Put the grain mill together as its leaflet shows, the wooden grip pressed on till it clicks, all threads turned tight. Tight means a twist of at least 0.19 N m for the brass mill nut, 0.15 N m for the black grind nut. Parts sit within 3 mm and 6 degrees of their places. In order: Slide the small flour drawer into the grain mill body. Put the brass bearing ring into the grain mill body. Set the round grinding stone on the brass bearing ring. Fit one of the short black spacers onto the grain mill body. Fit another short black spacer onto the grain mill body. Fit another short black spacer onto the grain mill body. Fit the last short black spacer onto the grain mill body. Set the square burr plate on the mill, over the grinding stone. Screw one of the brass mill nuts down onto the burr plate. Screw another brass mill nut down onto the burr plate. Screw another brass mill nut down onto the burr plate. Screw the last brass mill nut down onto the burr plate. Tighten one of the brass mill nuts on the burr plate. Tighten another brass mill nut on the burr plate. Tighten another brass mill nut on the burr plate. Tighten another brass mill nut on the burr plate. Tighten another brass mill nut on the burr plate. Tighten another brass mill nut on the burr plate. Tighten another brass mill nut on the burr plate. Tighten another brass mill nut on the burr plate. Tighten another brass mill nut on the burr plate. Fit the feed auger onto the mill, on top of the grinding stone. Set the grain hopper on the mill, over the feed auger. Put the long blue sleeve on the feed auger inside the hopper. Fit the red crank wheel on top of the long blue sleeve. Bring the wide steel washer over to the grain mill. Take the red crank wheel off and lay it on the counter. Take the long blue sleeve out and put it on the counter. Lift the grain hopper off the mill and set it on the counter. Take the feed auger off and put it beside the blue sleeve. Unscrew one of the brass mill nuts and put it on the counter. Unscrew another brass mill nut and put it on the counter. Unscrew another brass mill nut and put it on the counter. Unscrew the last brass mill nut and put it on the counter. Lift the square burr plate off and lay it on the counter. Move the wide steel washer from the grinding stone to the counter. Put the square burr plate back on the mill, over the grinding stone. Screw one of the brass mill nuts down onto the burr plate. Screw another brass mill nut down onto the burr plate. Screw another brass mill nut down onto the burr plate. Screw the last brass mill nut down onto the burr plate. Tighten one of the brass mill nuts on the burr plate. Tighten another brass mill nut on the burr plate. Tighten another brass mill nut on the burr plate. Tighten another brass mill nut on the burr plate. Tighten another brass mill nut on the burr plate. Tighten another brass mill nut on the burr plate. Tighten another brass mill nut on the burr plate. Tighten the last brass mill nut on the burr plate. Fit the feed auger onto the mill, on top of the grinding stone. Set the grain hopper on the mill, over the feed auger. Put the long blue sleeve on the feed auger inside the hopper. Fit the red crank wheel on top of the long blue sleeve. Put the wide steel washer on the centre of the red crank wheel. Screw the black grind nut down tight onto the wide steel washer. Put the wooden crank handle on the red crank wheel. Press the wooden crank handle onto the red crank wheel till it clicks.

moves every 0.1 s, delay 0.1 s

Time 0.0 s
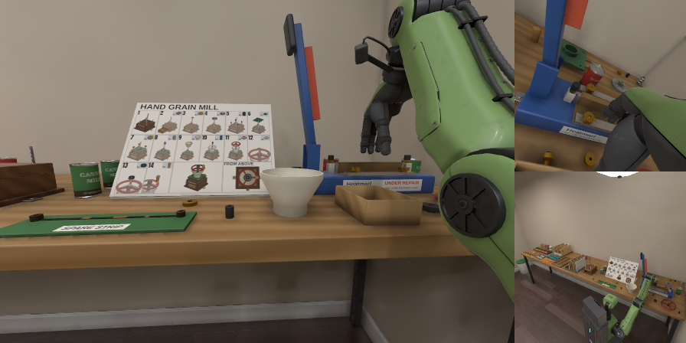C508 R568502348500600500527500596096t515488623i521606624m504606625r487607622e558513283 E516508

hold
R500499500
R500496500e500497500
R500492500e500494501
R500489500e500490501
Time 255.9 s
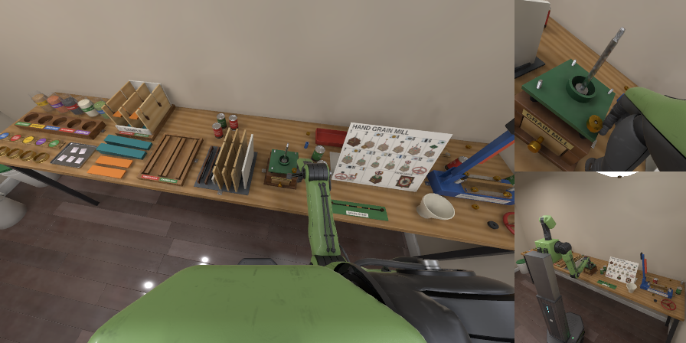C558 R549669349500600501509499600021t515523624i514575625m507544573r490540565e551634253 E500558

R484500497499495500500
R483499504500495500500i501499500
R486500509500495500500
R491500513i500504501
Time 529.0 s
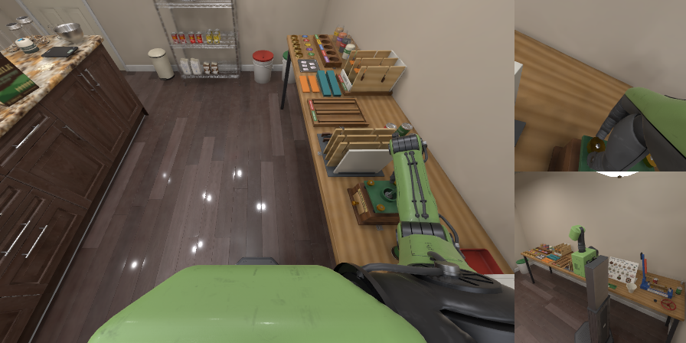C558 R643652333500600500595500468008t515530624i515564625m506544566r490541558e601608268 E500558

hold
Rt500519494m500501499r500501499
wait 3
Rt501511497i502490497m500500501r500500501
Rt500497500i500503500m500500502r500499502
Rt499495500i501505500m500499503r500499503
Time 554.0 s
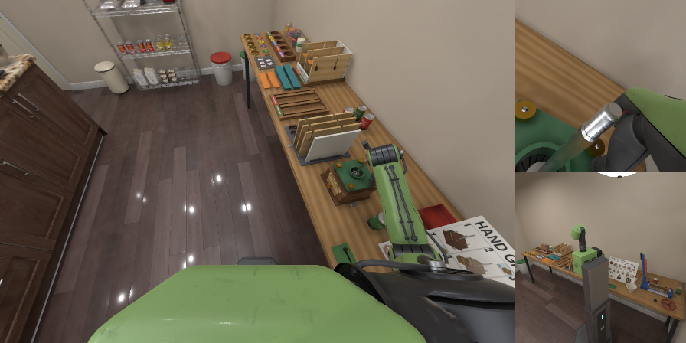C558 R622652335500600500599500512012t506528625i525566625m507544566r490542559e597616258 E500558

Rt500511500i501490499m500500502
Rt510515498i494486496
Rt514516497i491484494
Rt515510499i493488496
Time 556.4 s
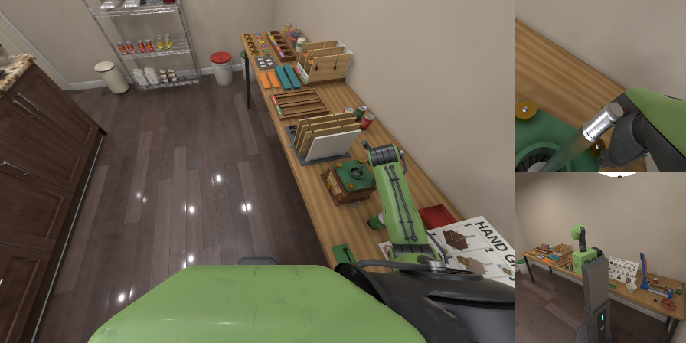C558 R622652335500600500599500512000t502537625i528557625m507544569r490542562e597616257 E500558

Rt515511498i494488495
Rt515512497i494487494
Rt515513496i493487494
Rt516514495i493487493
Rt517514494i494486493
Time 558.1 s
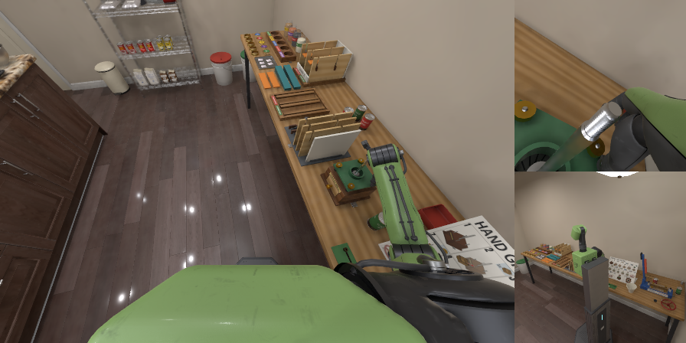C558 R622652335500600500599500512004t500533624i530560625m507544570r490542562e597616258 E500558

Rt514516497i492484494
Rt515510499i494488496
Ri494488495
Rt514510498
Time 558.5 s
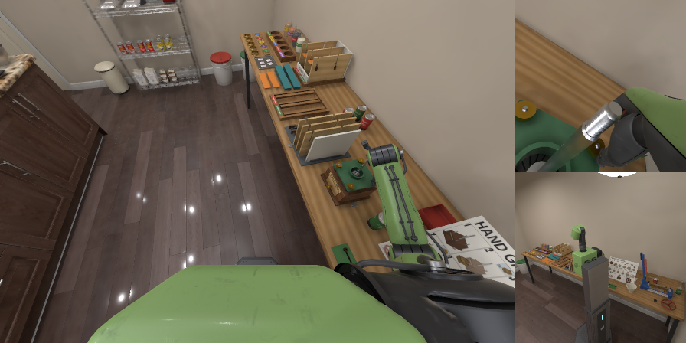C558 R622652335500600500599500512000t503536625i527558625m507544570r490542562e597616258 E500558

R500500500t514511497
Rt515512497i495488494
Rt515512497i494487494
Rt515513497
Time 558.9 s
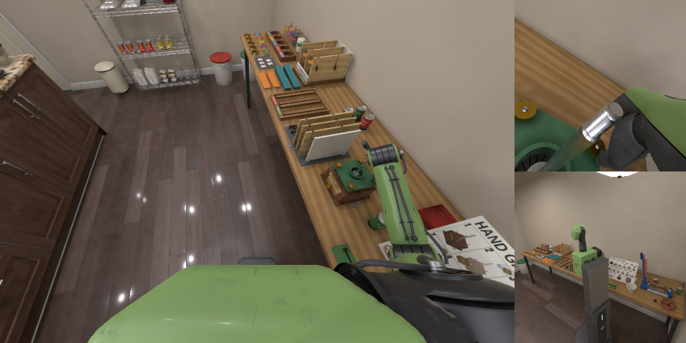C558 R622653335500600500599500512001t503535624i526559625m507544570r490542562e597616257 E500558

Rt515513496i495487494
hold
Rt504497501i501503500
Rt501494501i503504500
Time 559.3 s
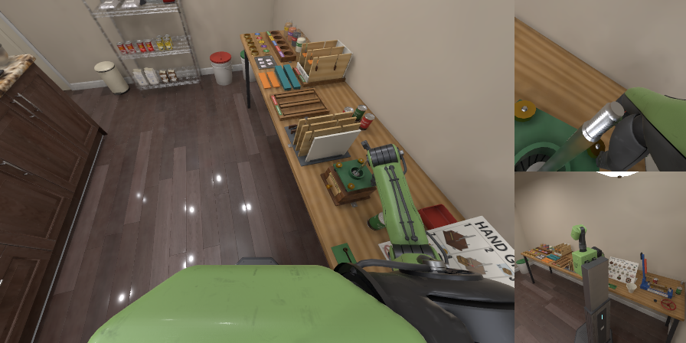C558 R622653334500600500599500512003t505534624i521561625m507544570r490542562e597616257 E500558

Ri504504500
Rt497497500i504501500
Rt495501500i505498500
Rt494504500i506496500
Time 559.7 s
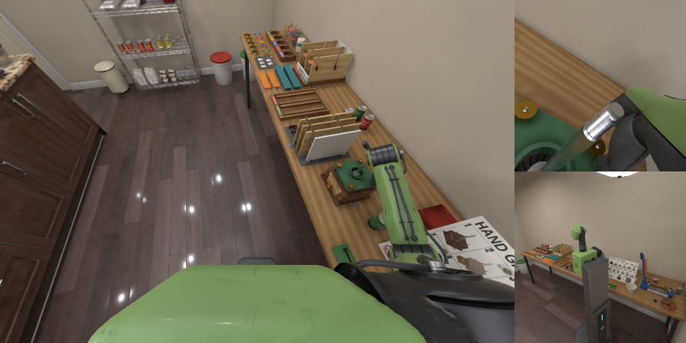C558 R622652335500600500599500512010t503529625i527564625m507544570r490542562e597616257 E500558

Rt496505500i504495500
Rt502508500i499493499
Rt509513499i493488497
Rt514516497i491484494
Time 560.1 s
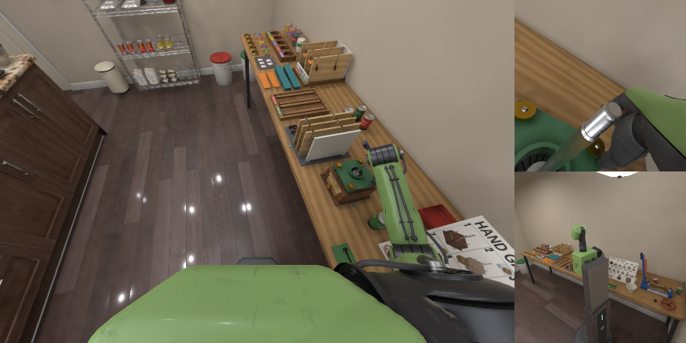C558 R622652335500600500599500512000t501536625i530558625m507544570r490542562e597616258 E500558

Rt515510499i493488496
Rt515509499
Ri495488496
hold
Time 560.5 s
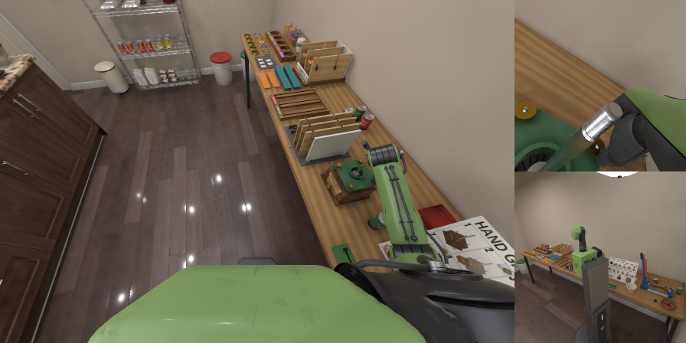C558 R622652335500600500599500512001t503536625i526559626m507544570r490542562e597616258 E500558

Rt514511498i495488495
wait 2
Rt515511498
hold
Rt511514497i496486494
Rt506507499i499493497
Rt499498500i502502499
Rt499495500i503505499
Rt502493500i500506500
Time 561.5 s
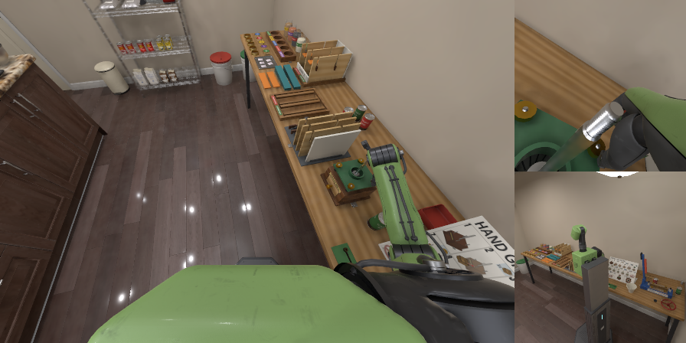C558 R622653335500600500599500512002t502535624i527560625m507544570r490542562e597616257 E500558

Rt506493500i495506500
Rt510494500i490505500
Rt510496500i490503500
Rt499501500i502499500m500500501r500500501
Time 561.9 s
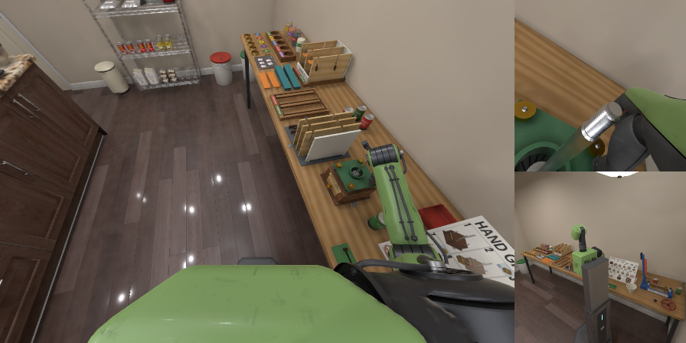C558 R622652335500600500599500512015t511526624i518568625m507544570r490542562e597616257 E500558

Rt501500500i499500501m499499504r500499503
Rt503499500i496500500m499499505r500499504
Rt505505500i494502500
Ri497497500
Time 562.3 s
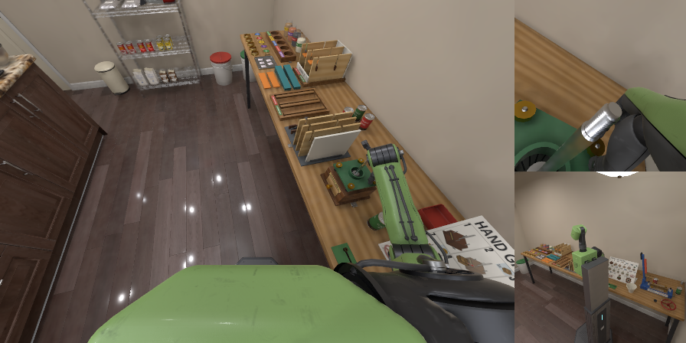C558 R622652335500600500599500512014t514527624i516568625m506543574r490541565e597616258 E500558

hold
Rt501499500i500496500
Ri500495500
Ri500495500
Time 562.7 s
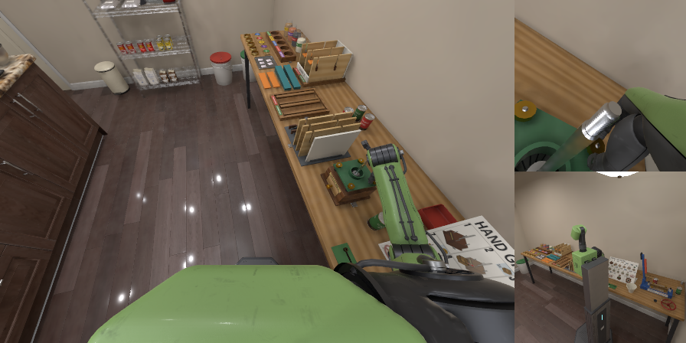C558 R622652335500600500599500512011t514528625i515565625m506543574r490541566e597616258 E500558

Rt501504499i500498499
Rt501511497i501492497m500500498r500500499
Rt502518495i502487495m500500497r500500497
Rt502518495i503485495
Rm500500497r500500497
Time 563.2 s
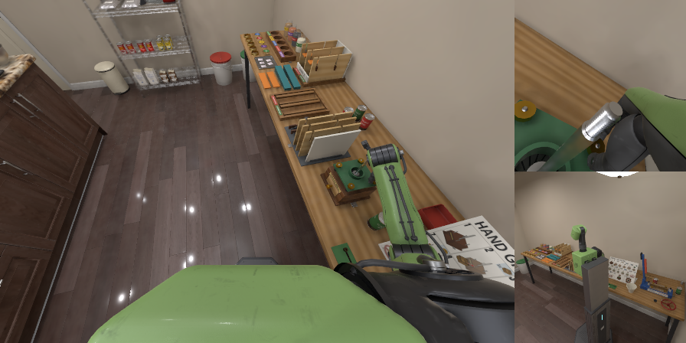C558 R622653335500600500599500512008t515530624i515563625m506543572r490541564e597616257 E500558

Ri502485495m500500497r500500497
Rm500500497
Rm500500497r500500497
hold
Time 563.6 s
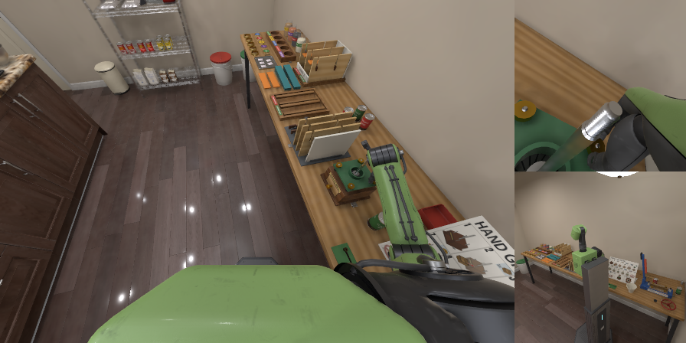C558 R622653335500600500599500512008t515530624i515563625m506543569r490541560e597616257 E500558

Rm500500497r500501497
hold
Rm500500497r500501498
hold
hold
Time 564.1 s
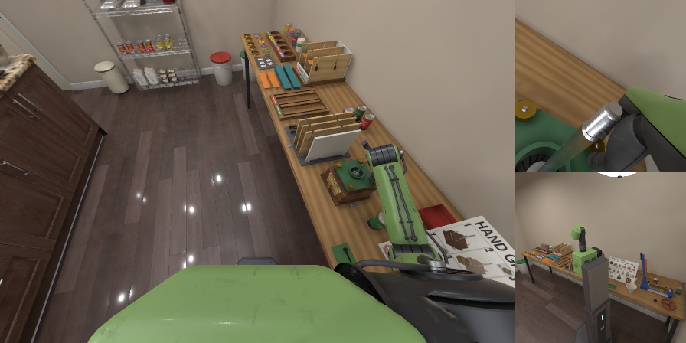C558 R622653335500600500599500512008t515530624i515563625m506544565r490542557e597616257 E500558

Rm500501498r500501499
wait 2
Rt501511497i502490497m500499502r500499501
Rt500497500i500503500m500499503r500499502
Rt499495500i501505500m500499504r500499503
Rt494497500i506503500
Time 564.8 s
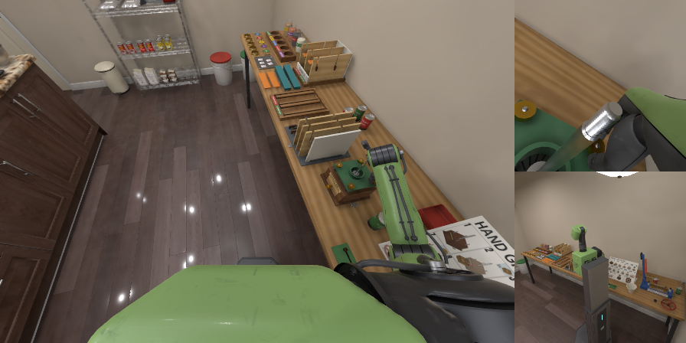C558 R622652335500600500599500512012t514527624i516565625m506543566r490542558e597616258 E500558

Rt489501500i511499500m500500502r500500502
Rt486506500i513494500m500500502r500500502
Rt490508500i509493500
Rt499510500i501491499m500500502r500499502
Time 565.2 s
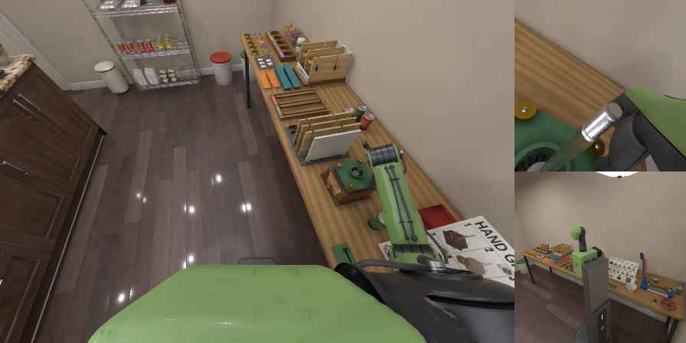C558 R622652335500600500599500512009t502529624i528563625m506543568r490542560e597616258 E500558

Rt509514498i494486496
Rt514516497i492483494
Rt515510499i494487496
Rt515510498i494488495
Ri493487494m500500501
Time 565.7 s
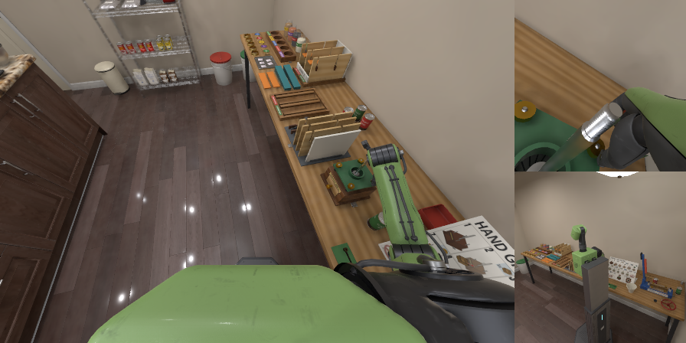C558 R622652335500600500599500512000t504536625i527558625m506543569r490541561e597616258 E500558

Rt514512496r500500501
Rt515513496
Rt516514495i494486493
hold
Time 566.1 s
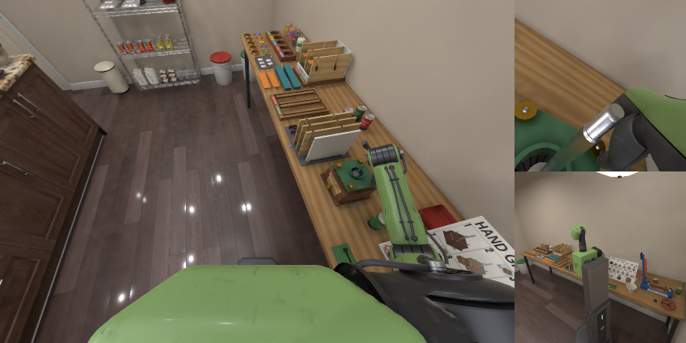C558 R622652335500600500599500512001t503534624i524559625m506543570r490541562e597616257 E500558

Rt516515495
Rt515516495i499484494
Rt508496501i498502500
Rt507493501i499506500
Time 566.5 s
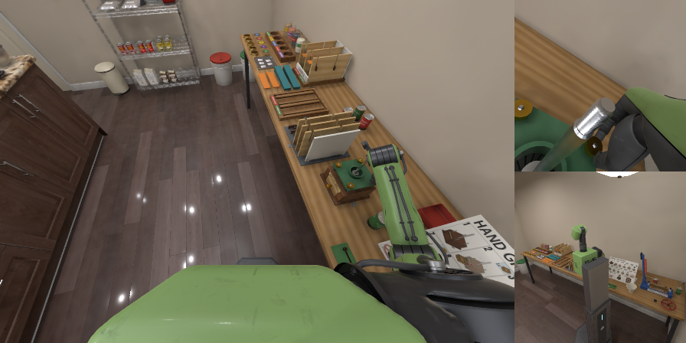C558 R622653335500600500599500512003t508534623i516561625m506543570r490541562e596616258 E500558

Rt507492501i500506500
Rt501496500i503503500
Rt491500500i508499500
Rt486505500i512495500
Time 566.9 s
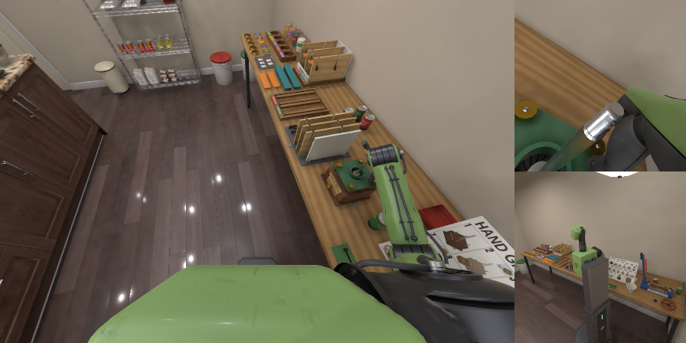C558 R622652335500600500599500512014t513526624i518567625m506543570r490541562e597616257 E500558

Rt488508500i512493500
Rt495509500i505492500
Rt506513499i497488497
Rt513516498i492484495
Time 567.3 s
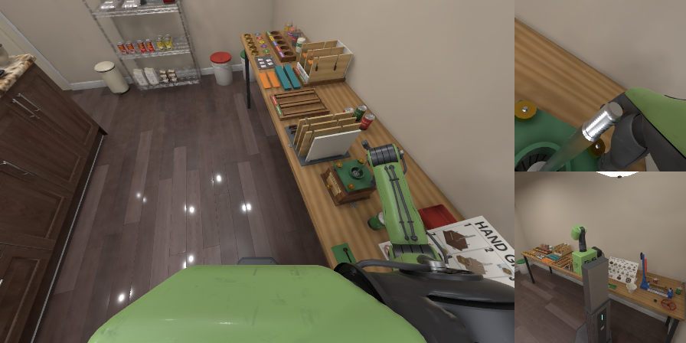C558 R622652335500600500599500512002t500534625i530559625m506543570r490541562e597616258 E500558

Rt516510498i493487495
hold
Ri494488495
Rt514512497i493487494
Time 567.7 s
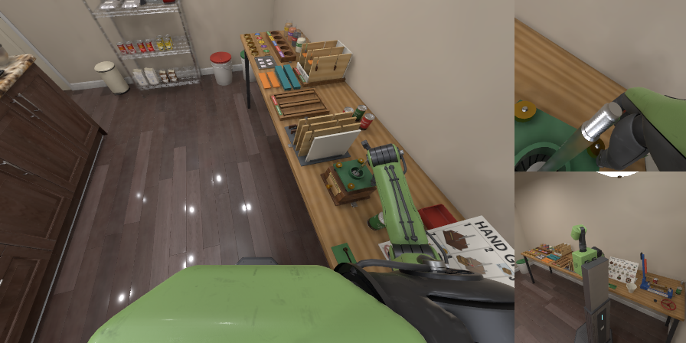C558 R622652335500600500599500512000t504535624i527557625m506543570r490541562e597616258 E500558

Rt515513496
Rt516514495i494486493
Ri495485493
Rt517516495
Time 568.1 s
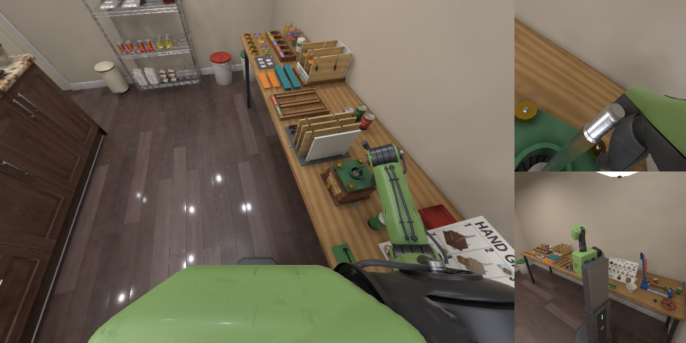C558 R622653335500600500599500513003t503534623i522560625m506543570r490541562e597616257 E500558

Ri498484494
Rt509515495
Rt507508497i500490496
Rt507497500i499501499
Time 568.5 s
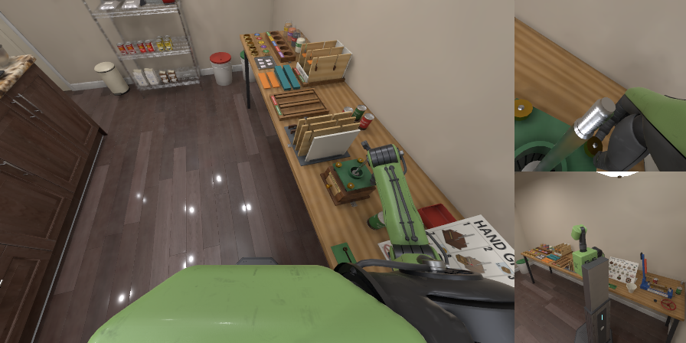C558 R622653334500600500599500512003t507534623i517561625m506543570r490541562e597616258 E500558

Rt508492501i499506500
hold
hold
hold
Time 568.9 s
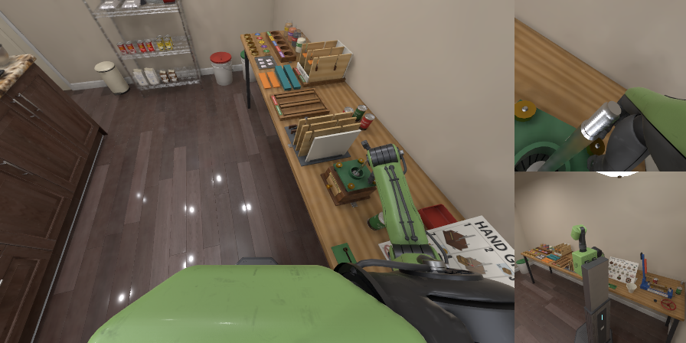C558 R622652335500600500599500512013t514526624i516566625m506543570r490541562e597616257 E500558

Rt500499500i500501500
Rt499500500i500500501
Rt500500501m500500502r500500502
Rt501500500i499500500r500499504
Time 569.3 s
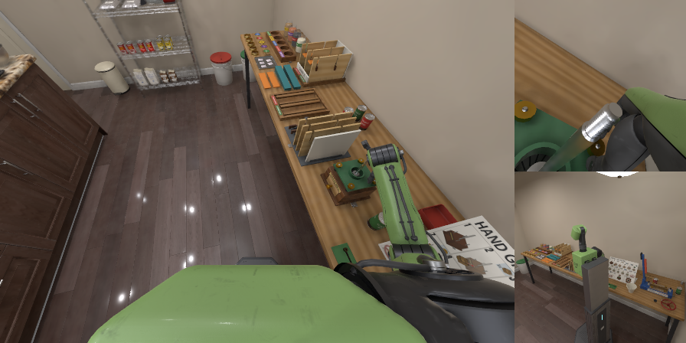C558 R622652335500600500599500512015t514526624i516568626m506543571r490541563e597616258 E500558

Rt501501500i500498500m500500504
Rt500506500i500494500r500500502
Rt500505500i500495500
Rt500505500i500494500
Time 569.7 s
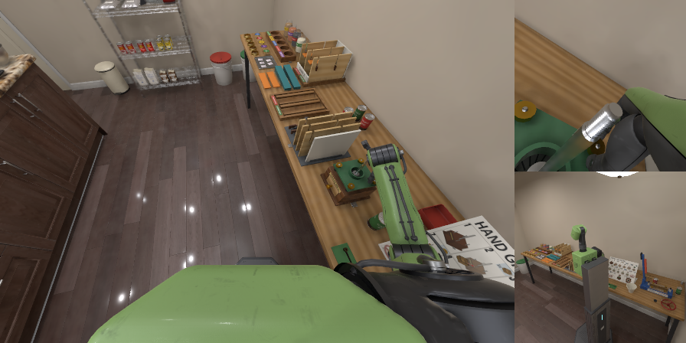C558 R622652335500600500599500512010t515528625i515564626m506543574r490540566e597616258 E500558

Rt500504499i500495499
Rt501510497i502489497m500500498r500500498
Rt501517495i503483494m500500497r500500497
Rt501518494i503482493m500500497r500500497
Rt502519494i503482493m500500497r500500497
Ri503482494m500500497r500500497
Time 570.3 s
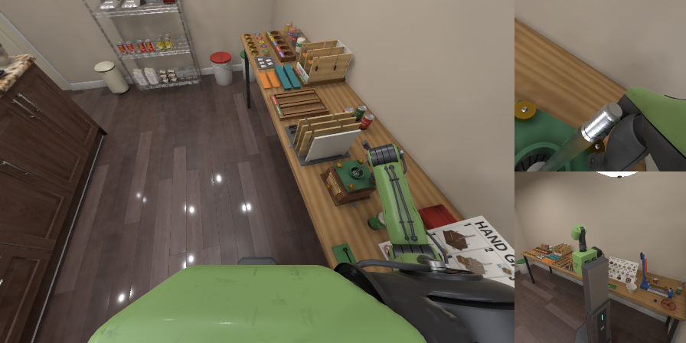C558 R622653335500600500599500512008t515530624i516562625m507543571r490540563e597616257 E500558

Rm500500497r500500497
Rm500500497r500500497
hold
Rm500500497r500501497
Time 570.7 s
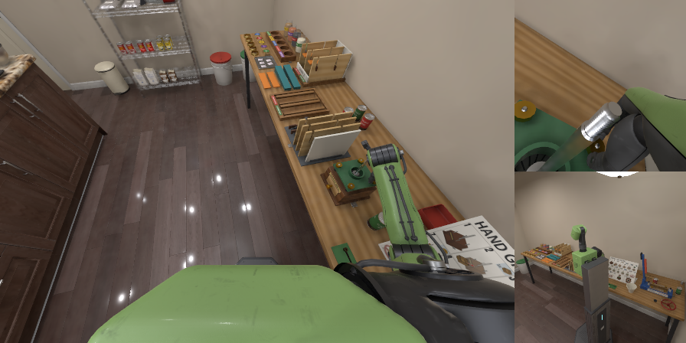C558 R622652335500600500599500512008t515530624i516562626m507543568r490540559e597616258 E500558

hold
Rm500500497r500501498
hold
Rm500501498r500501499
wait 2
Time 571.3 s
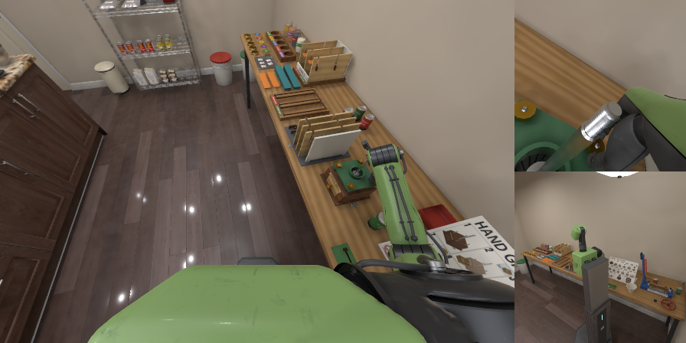C558 R622652335500600500599500512008t515530624i516562626m507544563r490542556e597616257 E500558

Rt502515495i502485495m500500501r500500501
Rt500500499i500500499m500499502r500499502
Rt499495500i500505500m500499503r500499503
Rt495496500i504504500m500500503
Rt490500500i510500500m500500503r500500502
Rt487505500i513495500r500500502
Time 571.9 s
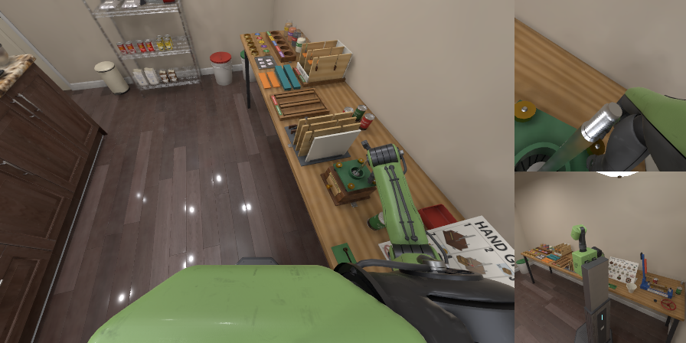C558 R622652335500600500599500512014t514526624i517566626m507544566r490541559e597616257 E500558

Rt488507500i511493500m500500502
Rt497509500i504492499
Rt506513499i496488497r500500501
Rt513516498i491483495m500500501
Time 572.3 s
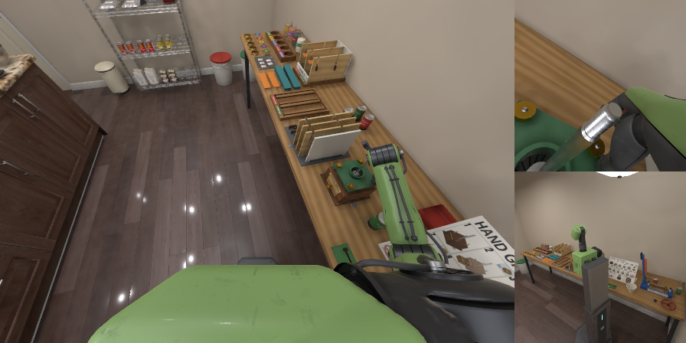C558 R622652335500600500599500512002t501534624i530558625m507544569r490541561e597616258 E500558

Rt515511499i492487496
hold
Rt515511497r500499501
Ri494486494
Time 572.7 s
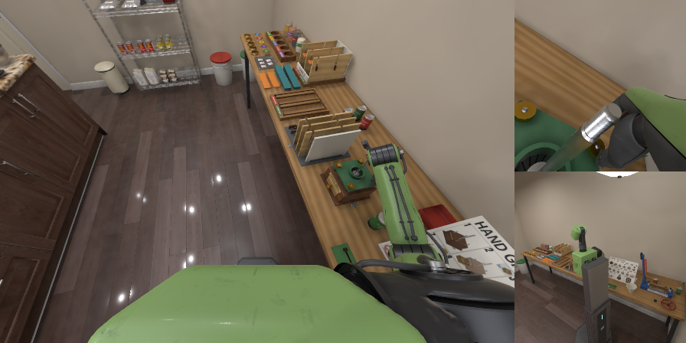C558 R622652335500600500599500512001t504535625i527557626m507544570r490541561e597616258 E500558

Rt516513495i494486493m500500501
Rt516514495i493485493
hold
Rt517516495i495483493
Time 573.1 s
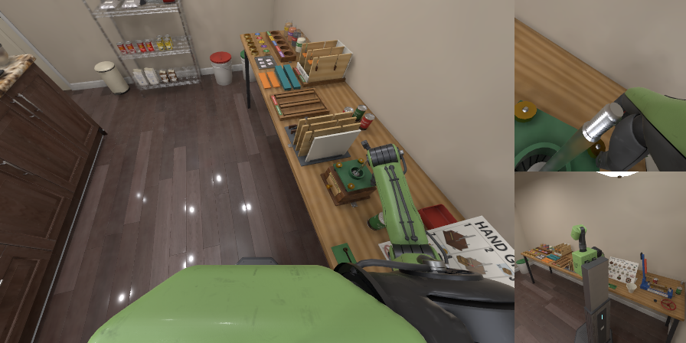C558 R622653335500600500599500512002t504534623i524559626m507544570r490540562e597616257 E500558

Ri497482493
Rt510497501i497502500
Rt508494501i498504500
Rt507492500i499506500
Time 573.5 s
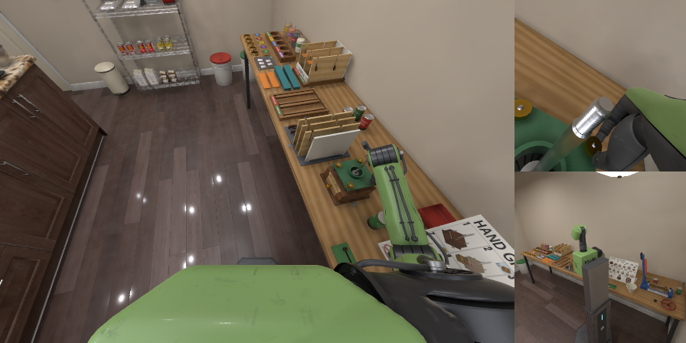C558 R622653334500600500599500512005t510533624i515561626m507544571r490540562e597616258 E500558

Rt503496500i502504500
Rt493499500i508501500
Rt487504500i513497500
Rt486507500i514493500
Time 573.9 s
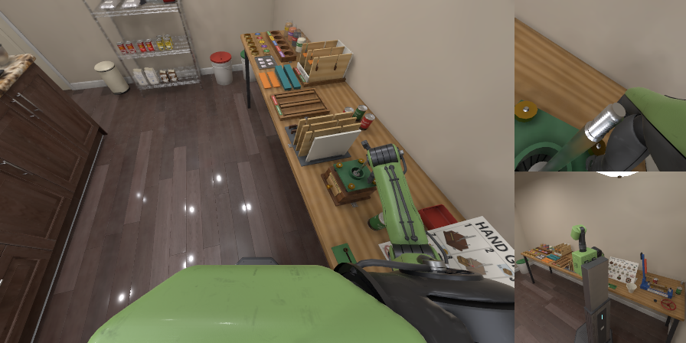C558 R622652335500600500599500512014t511526625i520566626m507544571r490540562e597616257 E500558

Rt492509500i508492500
Rt502511499i499489498
Rt510515498i492484495
Rt513516497i491483494
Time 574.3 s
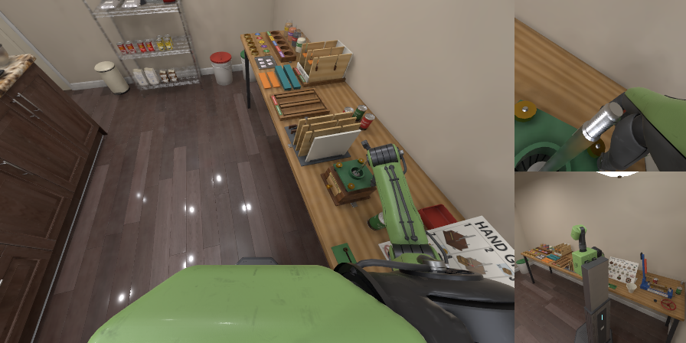C558 R622652335500600500599500512001t502534625i530558626m507544571r490540562e597616257 E500558

Rt515510498i493487495
hold
Rt515511497i493487494
Rt515513496i493486493
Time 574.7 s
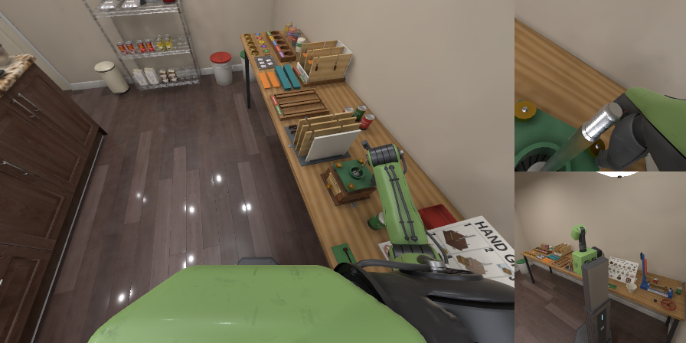C558 R622652335500600500599500512001t504534624i527557626m507544571r490540562e597616257 E500558

Rt516514495i493486493
Rt516515495
Ri495484493
Rt517517495
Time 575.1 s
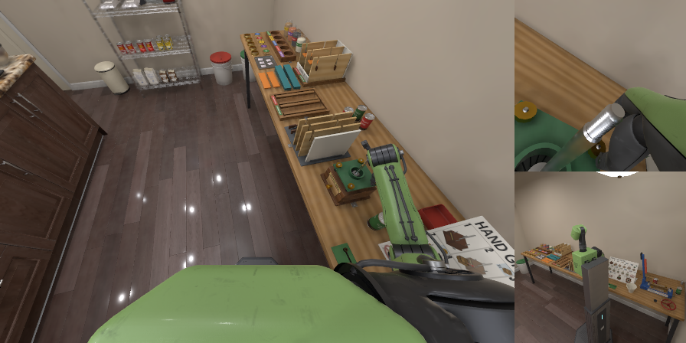C558 R622653335500600500599500513004t504533623i522560626m507544571r490540562e597616257 E500558

hold
Rt510512496i500486495
Rt508501499i499497499
Rt508493500i498506500
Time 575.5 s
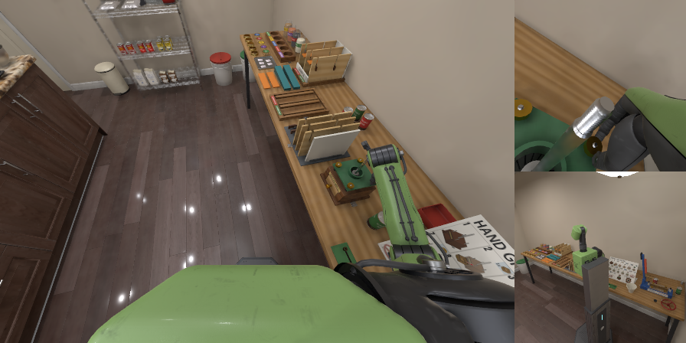C558 R622653334500600500599500512005t509533624i516561626m507544571r490540562e597616258 E500558

Rt508493501
hold
Rt501498500i501502500
Rt499499500
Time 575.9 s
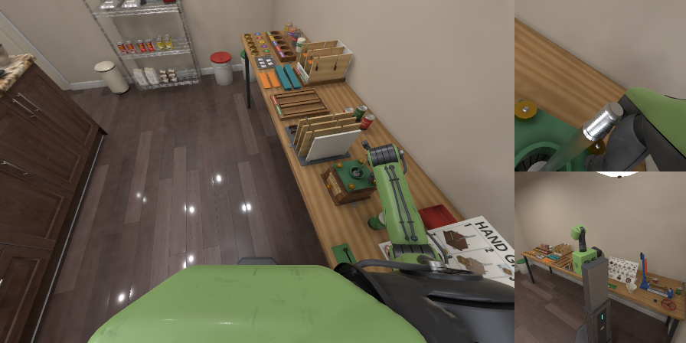C558 R622652335500600500599500512015t516525624i515567626m507544571r490540562e597616257 E500558

Rt500501500i499500500
Rt500501500i499500500m500500501r500500501
Rt499501500i499501500m500500502r500500503
Rt499500500r500500504
Rt499497500i500503500m499500502
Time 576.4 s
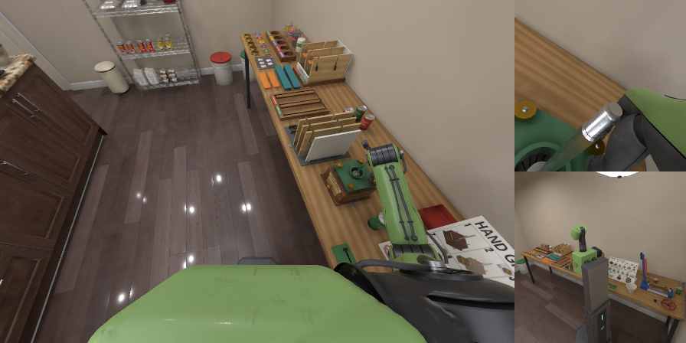C558 R622652335500600500599500512014t516526624i515567626m507544572r490540563e597616258 E500558

R500499500i500503500m499500502r500500501
R500498500
R500497500500501500500m500500501
R500493500500503500500
